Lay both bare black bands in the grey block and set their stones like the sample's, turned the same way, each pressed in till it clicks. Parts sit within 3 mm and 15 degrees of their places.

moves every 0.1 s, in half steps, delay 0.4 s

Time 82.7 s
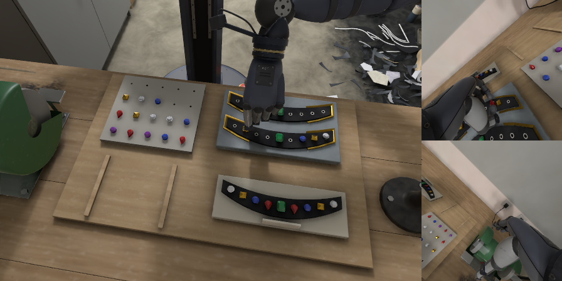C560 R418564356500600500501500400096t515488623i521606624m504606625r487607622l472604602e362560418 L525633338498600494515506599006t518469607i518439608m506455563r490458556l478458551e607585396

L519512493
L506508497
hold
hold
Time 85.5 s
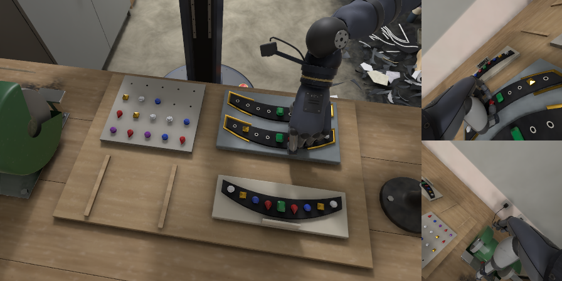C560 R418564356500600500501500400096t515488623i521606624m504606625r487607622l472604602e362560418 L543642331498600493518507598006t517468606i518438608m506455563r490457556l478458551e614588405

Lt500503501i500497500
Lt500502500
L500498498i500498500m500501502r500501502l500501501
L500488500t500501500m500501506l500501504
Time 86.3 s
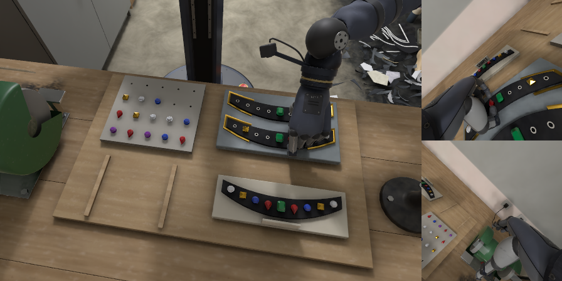C560 R418564356500600500501500400096t515488623i521606624m504606625r487607622l472604602e362560418 L543641331499600494518506598011t517471606i518434608m506456565r490458558l478459552e614587405

L417482531500498500500t500495499i500504498m500499500r500500501l501501501
L406492536t500501500i500501500m500499501r500500501l500500501e449498443
L404498535t500498499i500504499m500500499r500500499l500500499e438500439
L404500535t500500501i500501501m500500501r500500501l500500501e433504440
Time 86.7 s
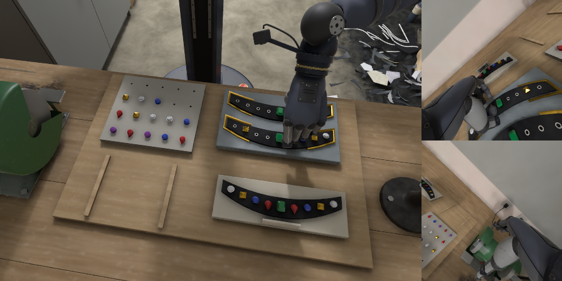C560 R418564356500600500501500400096t515488623i521606624m504606625r487607622l472604602e362560418 L535634334499600494518506598007t517470606i518437608m506457573r490460565l479461559e611585401

L404500535502498500500t500498500i500502500e427504442
L404500537t500500501i500499501e417500442
Re500502500 L404500537
L404500535
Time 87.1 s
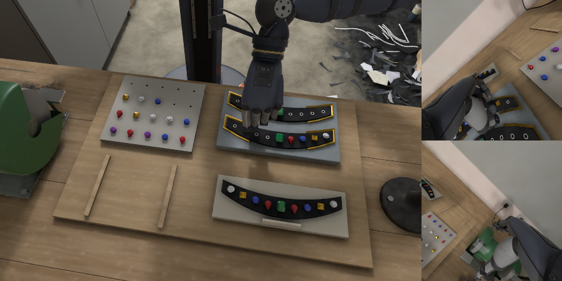C560 R418564356500600500501500400096t515488623i521606624m504606625r487607622l472604602e362559418 L514633342499600494517506598005t517468606i518439607m506457573r490460565l478461559e598586387

L404500535
L406502536
L411502534500498500500
L423506530
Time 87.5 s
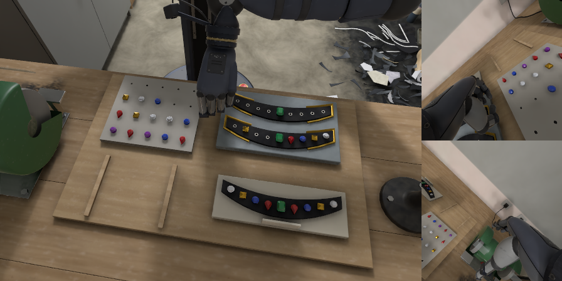C560 R418563356500600500501500400096t515488623i521606624m504606625r487607622l472604602e362559418 L492633350499600495516505598005t517468606i518438608m506457574r490460566l478461560e579585376

L440512524
L464516515
L485514506
L496508501
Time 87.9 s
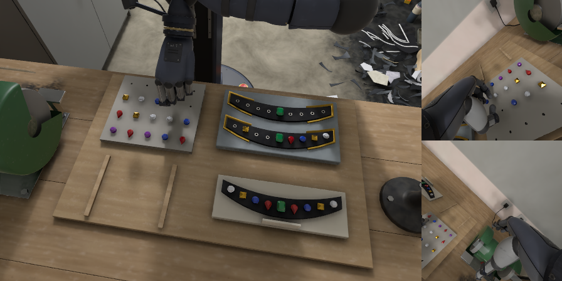C560 R418564356500600500501500400096t515488623i521606624m504606625r487607622l472604602e362560418 L473634357499600495516505599005t517468607i518438608m506457574r490460566l478461560e557588370

hold
hold
L500500500
hold
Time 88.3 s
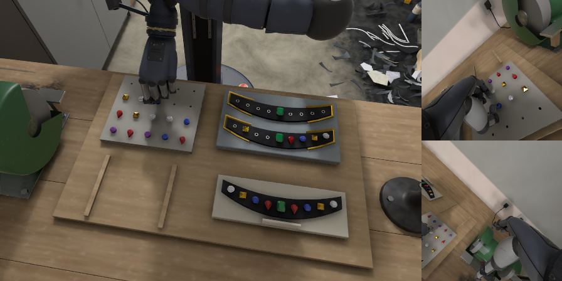C560 R418564356500600500501500400096t515488623i521606624m504606625r487607622l472604602e362560418 L468637359499600495516505599005t517468607i518438608m506457574r490460566l478461560e551590370

hold
L502514500e500500500
L502526502
L500528500
L500524500
L500516500
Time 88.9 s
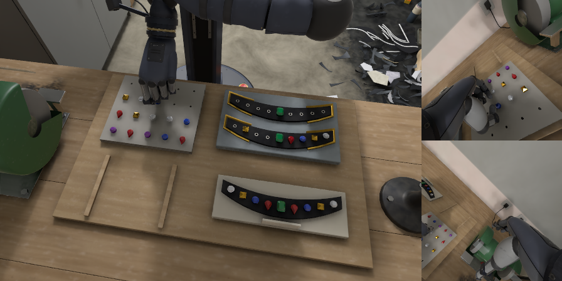C560 R418564356500600500501500400096t515488623i521606624m504606625r487607622l472604602e362560418 L467638359499600495516505599005t517468607i518438608m506457574r490460566l478461560e552590370

L502510500
hold
hold
Lt500496500i500504500
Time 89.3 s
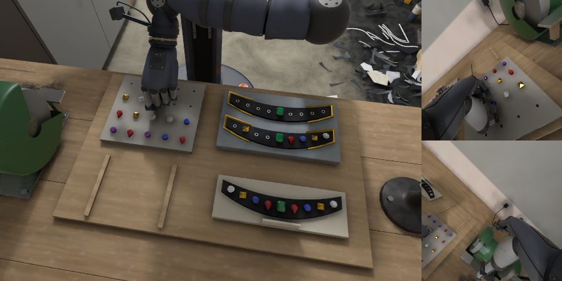C560 R418564356500600500501500400096t515488623i521606624m504606625r487607622l472604602e362560418 L467643360499600495516505599005t517468607i518438608m506457574r490460566l478461560e552593370

Lt500495500i500505500
Li500505500
Lt500500499i500501499
Lt501498497i501503497m500500499r500500499l500500499
Lm500500497r500500497l501500497
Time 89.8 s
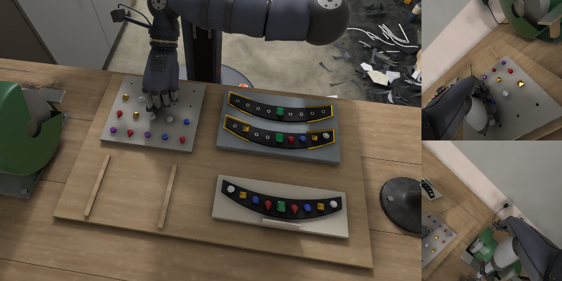C560 R418564356500600500501500400096t515488623i521606624m504606625r487607622l472604602e362560418 L468644360499600495516505599002t517466607i518440608m506457574r490460566l478461560e552593370

L500498500t501497499i501504499
L500490500t500496499m500500497r500500497l501499497
L502478500502500500500i500504498m500500497r500500497l500500498
L515462494t500494497i500505497m500500497l500500498
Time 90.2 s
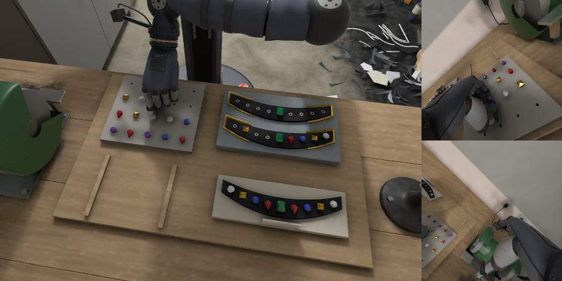C560 R418564356500600500501500400096t515488623i521606624m504606625r487607622l472604602e362560418 L468644360499600495516505599001t517466606i518441607m506457573r490460565l478461559e552593370

L534452484i501506497m500500497r500500497l500499498
L562462474m500500497l501499498e566474507
L587480465t500495498i501505498m500500497r500499497l501499498e591478516
L598492461t500497499i500503499l500499498
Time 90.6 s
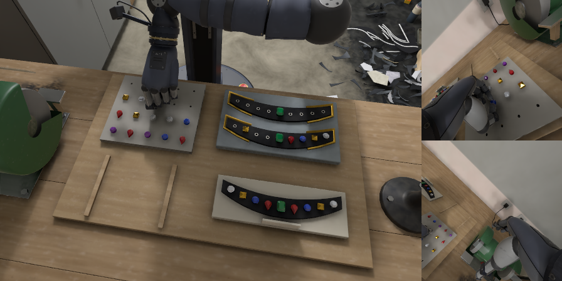C560 R418564356500600500501500400096t515488623i521606624m504606625r487607622l472604602e362560418 L468640359499600496516504599001t518466606i518442608m506457569r490460561l479461555e553591370

L600498459m500499499r500498499l500499499
L600500459502502498500m500499501r500499501l500500501
L600500459e596494547
L598500459m500500502e586492550
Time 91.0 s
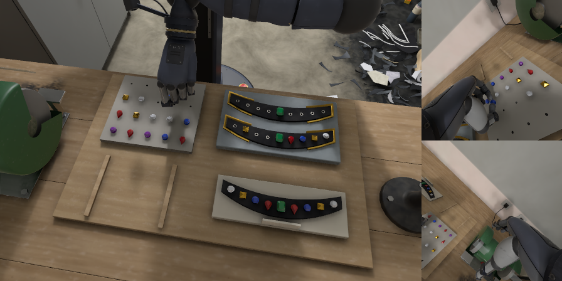C560 R418564356500600500501500400096t515488623i521606624m504606625r487607622l472604602e361559418 L484633353499600496516504599001t518465606i518442608m506456565r490459558l479459553e572586373

L596502459m500500501e580492553
L585504465t501496498i501504498m500500499
L568508473t500496498r500500499l500500499
L541512481t500495498i501505497m500500498r500499498
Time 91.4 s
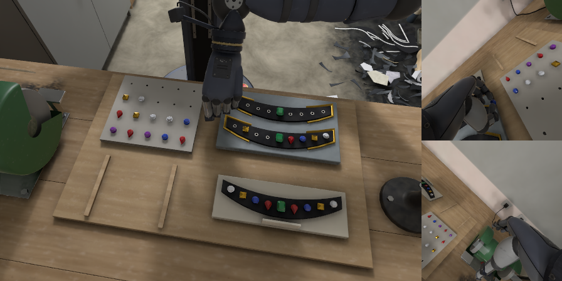C560 R418564356500600500501500400096t515488623i521606624m504606625r487607622l472604602e362560418 L506633344500600497517503599001t517465606i518442608m506456566r490458559l479459553e593586384

L519512491l500499498
L508508497m500499498r500499498
L502504498t501496498i501504498
Lt500497499i500503499m500500501r499500500l501500501
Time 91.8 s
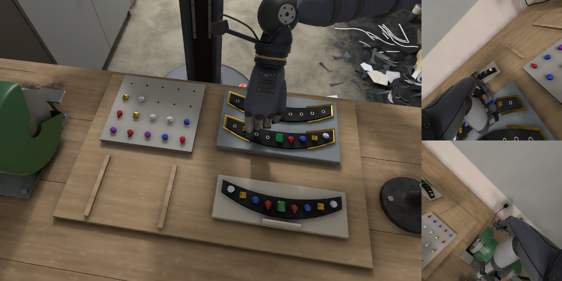C560 R418564356500600500501500400096t515488623i521606624m504606625r487607622l472604602e362560418 L522634337499600497517503599001t518465606i518442608m506456565r490458559l478459553e603585391

L500500500m500501502r500501502l501501502
Lm500501503
Lr500501502
hold
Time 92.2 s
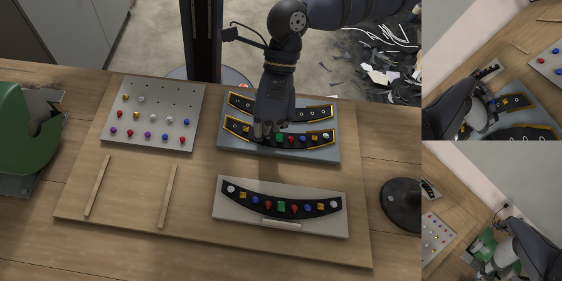C560 R418564356500600500501500400096t515488623i521606624m504606625r487607622l472604602e362560418 L525636336500600497517503599002t517466606i518442608m506455563r490457556l478458551e605586393

hold
L502510500
L502518500500502500500
L502518500
L502514500
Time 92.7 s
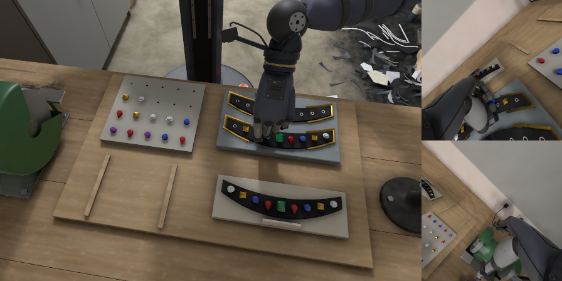C560 R418564356500600500501500400096t515488623i521606624m504606625r487607622l472604602e362560418 L525636336500600497516503599001t517465607i518442608m506456566r490459559l479459553e604586393

L500512500
L500510500
L500506500
Li501503498m500500501l500500501
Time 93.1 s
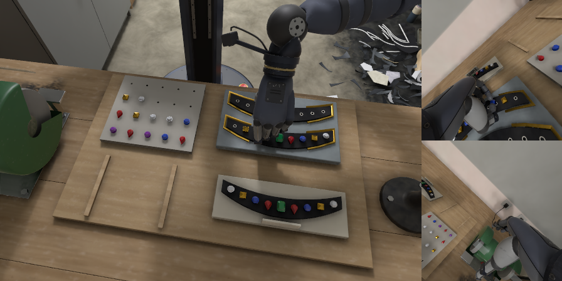C560 R418564356500600500501500400096t515488623i521606624m504606625r487607622l472604602e362560418 L525640336500600497517503598001t517465607i518442608m506456566r490459559l479459553e605588393

Lt501496499i501504498
Lt501495498m500500499r500499499l500500499
L500504500t501493497i501506497
L500512500t502490495i502509495
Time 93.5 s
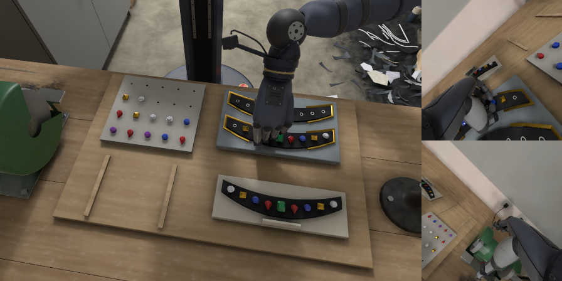C560 R418564356500600500501500400096t515488623i521606624m504606625r487607622l472604602e362560418 L525641336499600497517503598001t517465606i518442608m507456566r490459559l479459553e605589393

L500518500t502487493i502512493m500499498r500500498l500499499
L500524502r500499498l500499499
L500528502502500500500m500499498l500499499
L500526500
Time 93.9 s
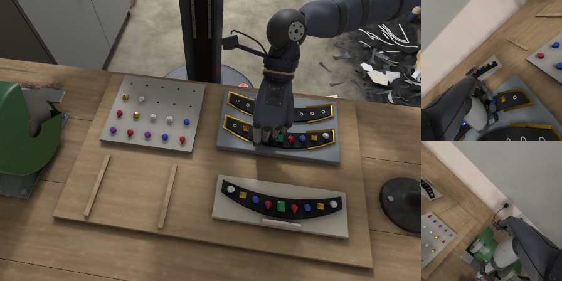C560 R418564356500600500501500400096t515488623i521606624m504606625r487607622l472604602e362560418 L525641336499600496517504598001t517466606i519442608m507456566r490458558l478459553e605589393

L500526500
hold
hold
L500514500
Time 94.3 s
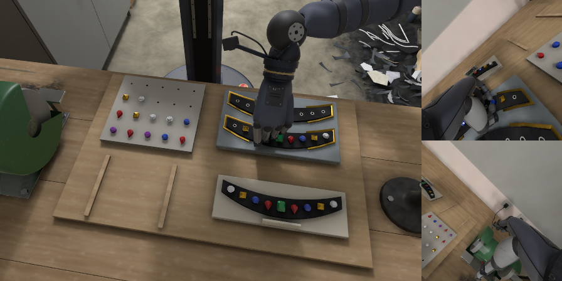C560 R418563356500600500501500400096t515488623i521606624m504606625r487607622l472604602e362560418 L525642336499600495517505598002t517466605i518442607m507455563r490457557l478458552e605590394

L500504500t502490496i502509496
L500502500t500497499i500503499
Lt500501500i500499500
Lt500502500i500498500
Lt500504501i500497500
Lt500503501
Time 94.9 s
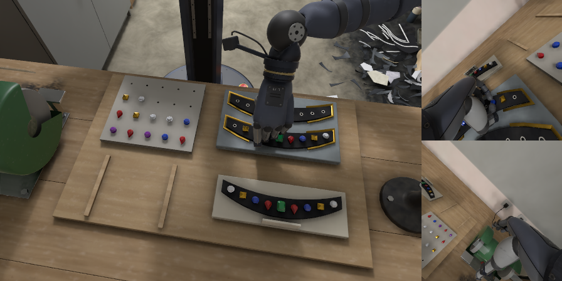C560 R418564356500600500501500400096t515488623i521606624m504606625r487607622l472604602e362560418 L525641336499600497517503598002t517466606i519442607m507455563r490457557l478458552e605589394

Lt500501500i499497500m500501503r500501502l500501502
Lm500501506r500502504l500501503
L500498502m500500506r500500504l501502505
L500490500i500499501m500500506r500500504l501501503
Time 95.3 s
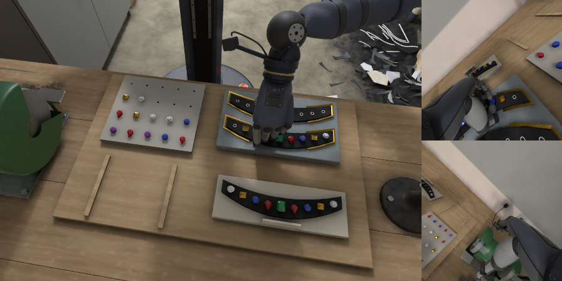C560 R418564356500600500501500400096t515488623i521606624m504606625r487607622l472604602e362560418 L525642336499600497517503598006t517469606i519440607m507455563r490457557l478458552e605589394

L496478501m500501505r500500503e497486495
L481468507m500500502l500500502e488478486
L462462515i500501500m500500502r500502504l500501503
L434470525t500497499i500503498m500500501r500501502
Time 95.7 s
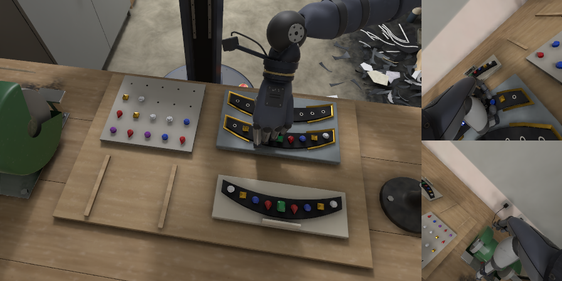C560 R418564356500600500501500400096t515488623i521606624m504606625r487607622l472604602e362560418 L525641336499600497517503598007t517469606i518437607m507456569r490458561l478460556e605589394

L413484533t500499500i500501499m500500502r500501502
L402492535498498500500t501497499i501503499m499500500l501500500
L402498537t501496499i501504499m500500497r500500497l501499498e413498446
Re500498502 L402500539t501494498i501506498
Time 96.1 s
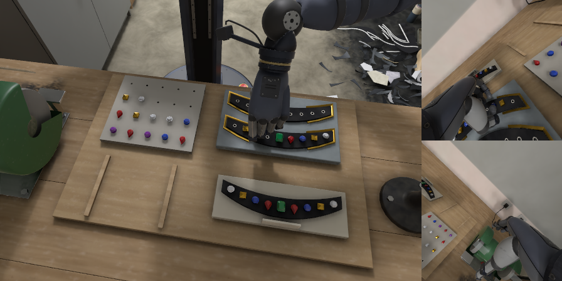C560 R418564356500600500501500400096t515488623i521606624m504606625r487607622l472604602e362560418 L521635337499600497517503598007t517469606i518437608m507456573r490459564l478460558e602586391

L402498537t500502501i499498501m500500501r500500501l500500501
L402500537r500500502
L402502539
L402500537m500500501r500500501
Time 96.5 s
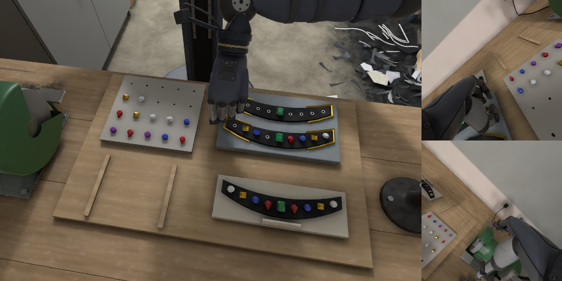C560 R418564356500600500501500400096t515488623i521606624m504606625r487607622l472604602e362560418 L498633346499600496516504599001t518465605i519441606m506456572r490460564l479460558e581585377

L406502536
L419506531
L436512526e427504500
L462516515
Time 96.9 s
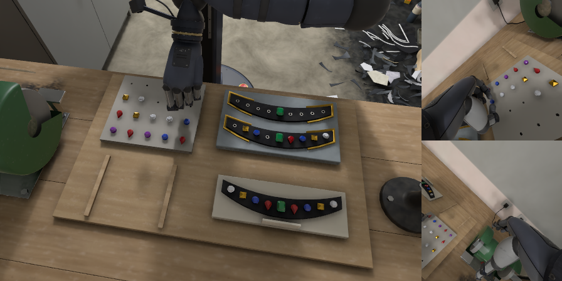C560 R418564356500600500501500400096t515488623i521606624m504606625r487607622l472604602e362559418 L476633355499600496516504599004t518467606i518439607m506456574r490460565l479461559e558587370

L483514506498500502500
L495510503
hold
L500500500
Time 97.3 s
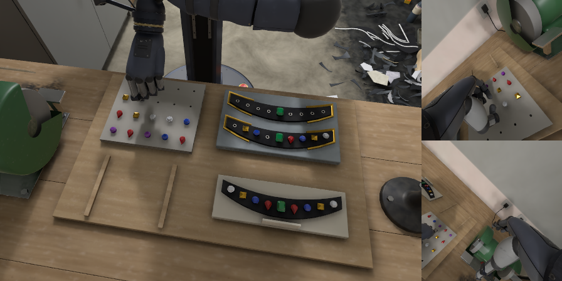C560 R418564356500600500501500400096t515488623i521606624m504606625r487607622l472604602e362559418 L459635361500600496516504599005t518468606i518439607m506456574r490460566l479461559e542588370

hold
hold
L500514498500498500500
L501526496
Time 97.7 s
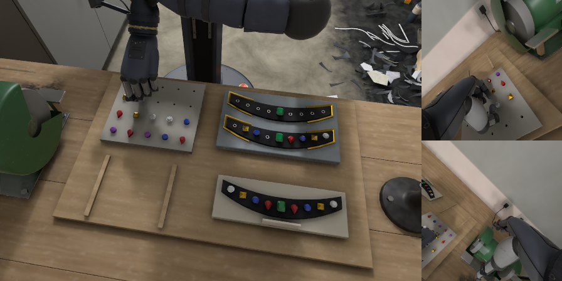C560 R418564356500600500501500400096t515488623i521606624m504606625r487607622l472604602e362559418 L458637361499600495516505599005t518468606i518439607m506456574r490460566l479461559e542589370

L500528498
L502524500
L502516500
L500510500
hold
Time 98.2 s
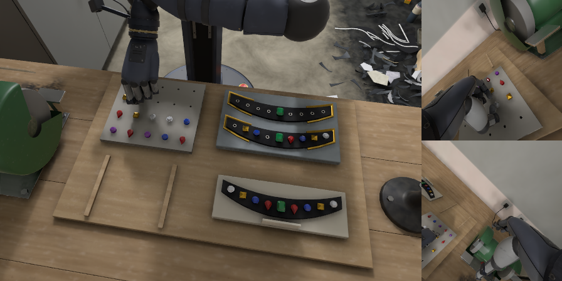C560 R418564356500600500501500400096t515488623i521606624m504606625r487607622l472604602e362559418 L458640361499600495516505599005t518468606i518439607m506456574r490460566l479461559e541592370

hold
Lt500496500i501504500
Lt500495500
Li501505500
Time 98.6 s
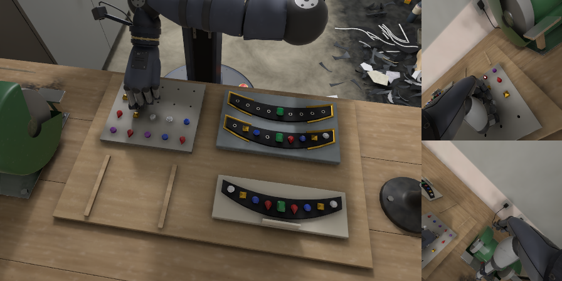C560 R418564356500600500501500400096t515488623i521606624m504606625r487607622l472604602e362559418 L458644361499600495515505599005t518468606i518439607m506456574r490460566l479461559e541593370

Lt500501500i500501500
Lt500498498i500503498m500500499r500500499l500500499
Lm500500497r500500497l500500497
L502500500t500496498i500504498
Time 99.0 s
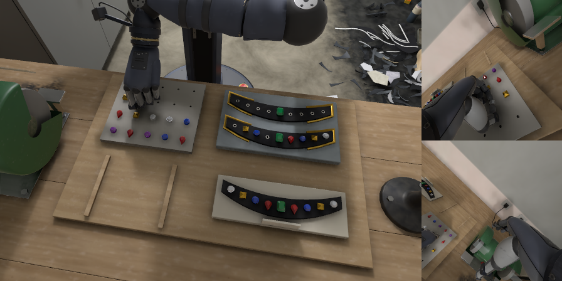C560 R418564356500600500501500400096t515488623i521606624m504606625r487607622l472604602e362559418 L458644361499600495515505599002t518466607i519441608m506456574r490460566l479461559e541593370

L502490500m500500497r500500497l501500497
L502478500t501495498i501505498m500500497r500500497l501499498
L513464496502500498500t501497499i501503499m500500497l501499498e513474496
L530454490t500497499i500502499m500500497r500499498l500499498
L559462480i500502499
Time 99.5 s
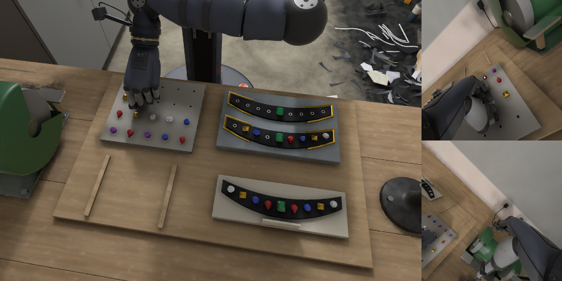C560 R418564356500600500501500400096t515488623i521606624m504606625r487607622l472604602e362559418 L458643361499600495515505599002t518466606i518442608m506456571r490460563l478461557e542593370

L585476469
L598488465e604488510
L600498465e604492518
L597500467e603498526
